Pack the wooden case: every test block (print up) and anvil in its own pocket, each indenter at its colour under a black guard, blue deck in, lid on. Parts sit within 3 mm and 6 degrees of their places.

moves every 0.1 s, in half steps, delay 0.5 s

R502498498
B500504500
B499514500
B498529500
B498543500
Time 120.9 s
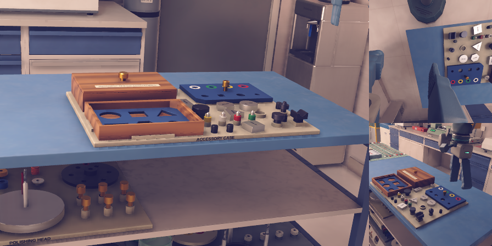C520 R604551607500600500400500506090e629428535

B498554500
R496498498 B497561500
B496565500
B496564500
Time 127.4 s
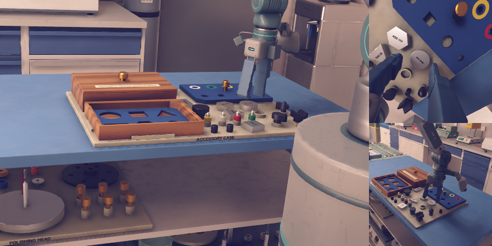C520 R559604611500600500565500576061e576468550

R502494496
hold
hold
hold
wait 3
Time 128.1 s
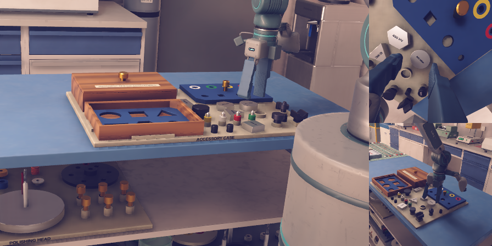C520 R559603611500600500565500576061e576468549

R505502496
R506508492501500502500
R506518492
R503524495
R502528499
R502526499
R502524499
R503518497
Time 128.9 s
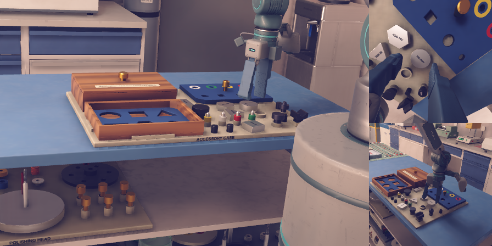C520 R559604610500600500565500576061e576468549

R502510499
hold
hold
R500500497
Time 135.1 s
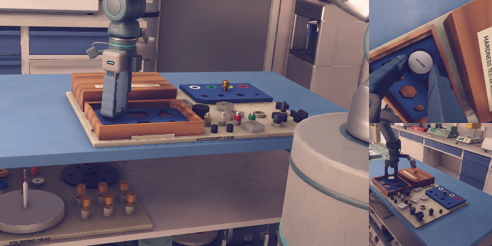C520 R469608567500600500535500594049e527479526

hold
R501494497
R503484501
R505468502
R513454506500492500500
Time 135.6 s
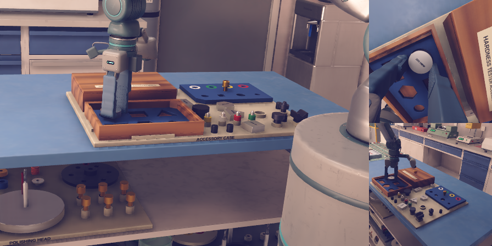C520 R469608568500600501535500594055e527480526

R522450509500482500500
R539456520500464500500
R557464529500448500500
R575474538500432500500
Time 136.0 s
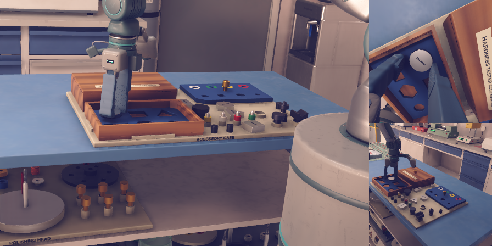C520 R469607568500600500535500594057e528479526

R584480542500424500500
R588490544502420500500
R587494545502420498500
R589498545501418498500
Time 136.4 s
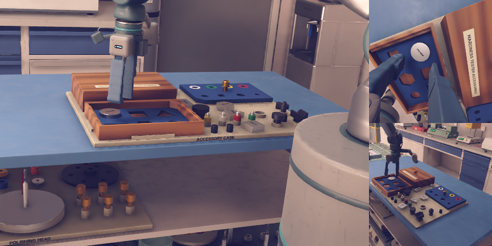C520 R473598570500600500523500597057e532473525

R587496546501418498500
R589498547500420500500
R588502545501420498500
R589510544502418499500
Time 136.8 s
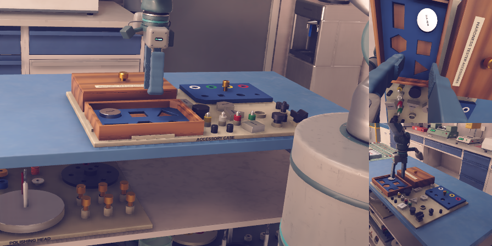C520 R489594579499600500472499596057e542467528

R585518543502420499500
R580526540500428500500
R569530536500438500500
R551530524502454498500
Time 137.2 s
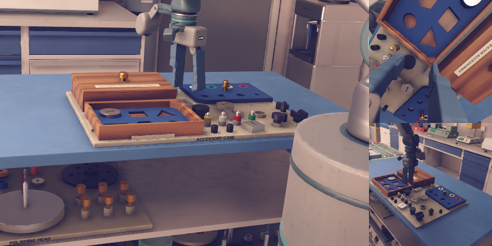C520 R506594588499600500425499566057e550465533

R531528512502470498500
R514522504
R506518500500496500500
hold
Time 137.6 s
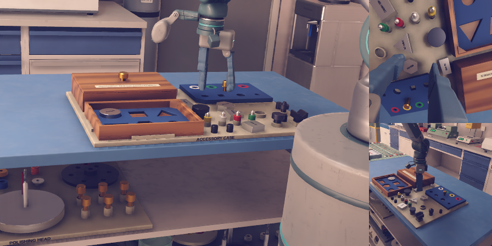C520 R523598597499600500401499517057e558466540

R502500498
hold
hold
hold
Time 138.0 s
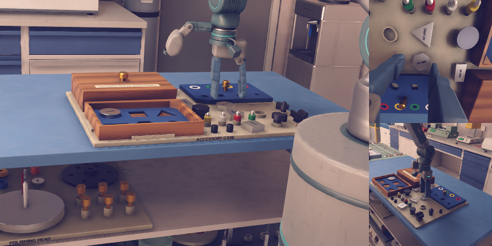C520 R530604601500600500400500493057e560469544

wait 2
R500502500
R498506502500502500500
R498518502
R500526500
R502526498
R502518498500500500500
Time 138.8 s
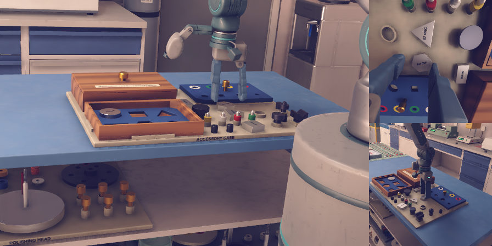C520 R530606601500600500400500492057e560470545

R502508496
hold
hold
R504498498
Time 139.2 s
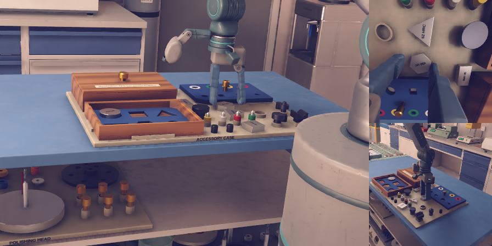C520 R530609602500600500400500493057e559472547

R506492498
hold
hold
hold
hold
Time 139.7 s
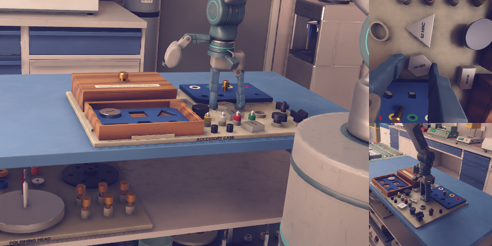C520 R530611602500600500400500493057e558474548

R502496498500500500476
hold
hold
hold
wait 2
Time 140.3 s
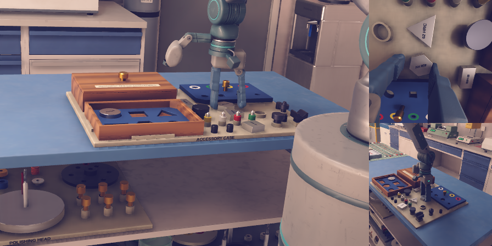C520 R530611602500600500400500493057e559473547

R502494498
R502488498
R496474494
R489458485500502500500
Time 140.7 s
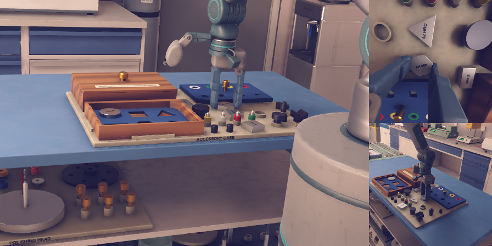C520 R531611602500600500400500493043e559473547

R474448470500504500500
R459450453500506500500
R441458437500508500500
R429468427500510500500
R422476420500512500500
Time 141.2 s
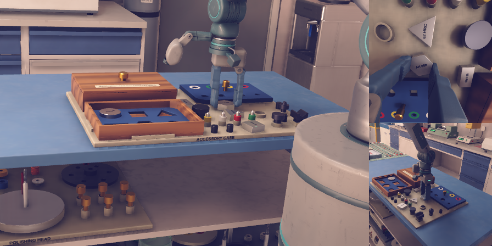C520 R530609602500600500400500493043e559472547

R421484417498512502500
R421488417498510502500
R423494417498510500500
R421496418500512500500
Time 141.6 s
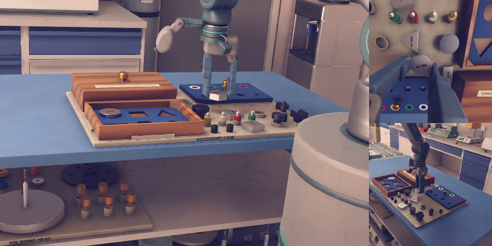C520 R522600593500600500400500498043e557465539

R422500418500512502500
R426506423500510502500
R433516429498510502500
R448524445498508500500
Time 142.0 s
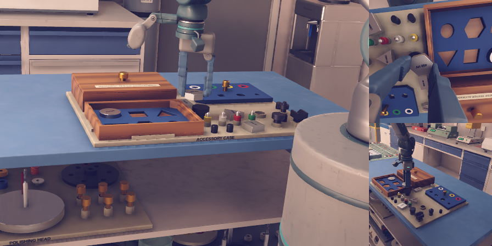C520 R506597578500600500400500506043e549462529

R466528463
R482526479500502502500
R494520491500502502500
R501512496
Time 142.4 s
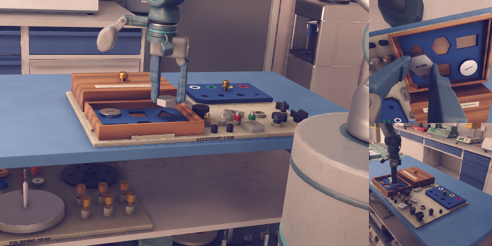C520 R490598562500600501401500514043e541463521

hold
hold
hold
hold
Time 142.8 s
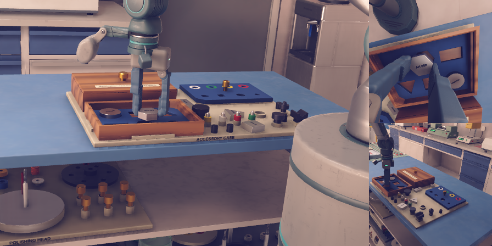C520 R482604553500600500402500517043e534467518

hold
hold
R500496500500502500500
R500500502
R500506502500502498500
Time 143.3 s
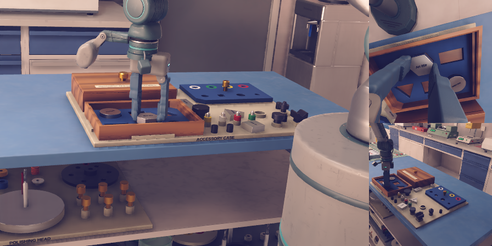C520 R482606553499600500402499518043e533468519

R502508500
R502504498
R502498498
hold
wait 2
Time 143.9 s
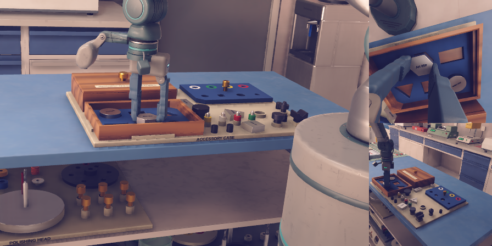C520 R481607554500600500402500519043e533469519

R502496498500500502514
hold
hold
hold
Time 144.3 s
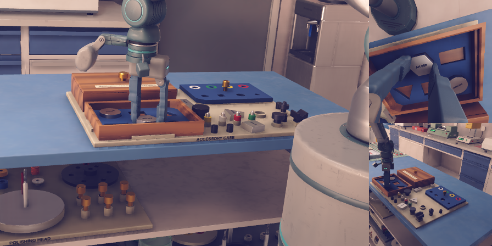C520 R481608554500600500402500519043e532470519

R500494498
R498486498
R501472504500502500500
R512460508500504500500
R531454520500510500500
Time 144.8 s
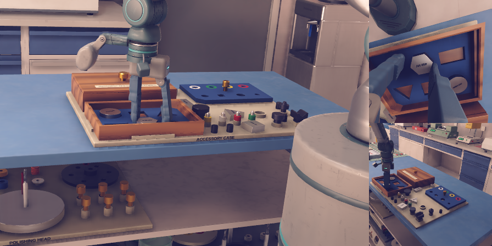C520 R481607554500600500402500519057e532470519

R552460532500516500500
R570470547500524500500
R583482557500528500500
R591490562499530498500
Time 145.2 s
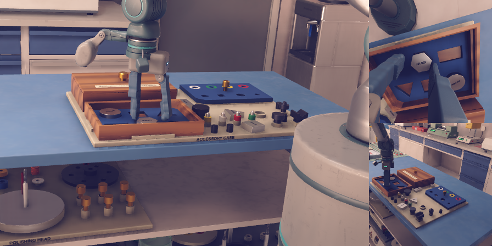C520 R481604554500600500402500520057e533469519

R591494562499530498500
R592498560502530499500
R593498561502530499500
R593500562502530499500
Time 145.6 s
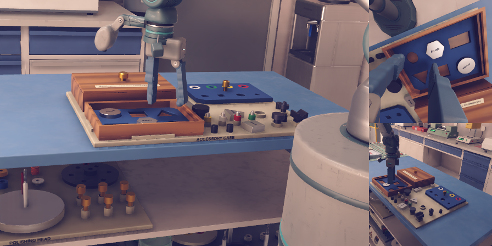C520 R492597562499600500405499533057e541463520

R593500564502530499500
R588508560502528499500
R578518553502526499500
R563526541501520499500
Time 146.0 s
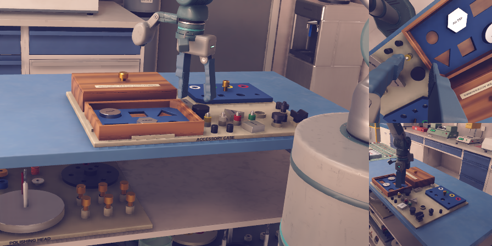C520 R510597574499600500414499552057e550460527

R542530526501514499500
R523526514501508499500
R510522504
R503512500
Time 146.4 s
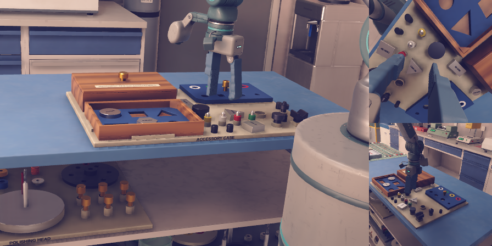C520 R528598587499600500427499568057e560460534

R501504499
hold
hold
hold
